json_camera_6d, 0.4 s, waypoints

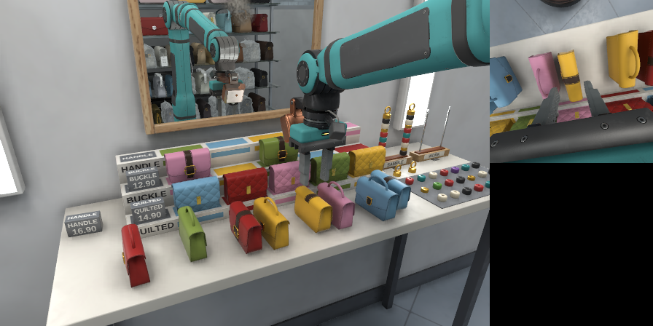R 152 31 728, 1 92 40, -91 17 -37, 42. Base. Camera 436, -1 -92 -40
{"arm": {"position": [0.152, 0.031, 0.728], "rotation": [0.404, 0.362, -0.840, -0.915, 0.170, -0.367], "gripper": 0.042}, "base": [0.000, 0.000, 0.000]}

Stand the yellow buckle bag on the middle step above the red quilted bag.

{"arm": {"position": [0.154, 0.087, 0.752], "rotation": [0.396, 0.360, -0.845, -0.918, 0.174, -0.357], "gripper": 0.044}, "base": [0.000, 0.000, 0.000]}
